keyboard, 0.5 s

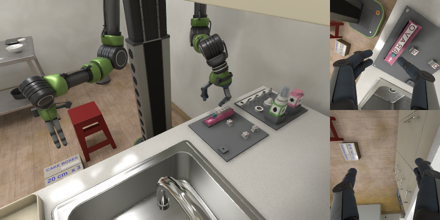R -459 522 535, -4 100 -6, 58 -2 -82, 126, tips 0 -75 146, 12 74 147, -12 74 147. L 195 486 676, -12 99 8, 81 15 -56, 54, tips 0 36 146, 12 -35 146, -12 -35 147. Base. Camera 589, -3 62 78, 100 4 0

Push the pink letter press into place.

L> d12 f37 s16 e5
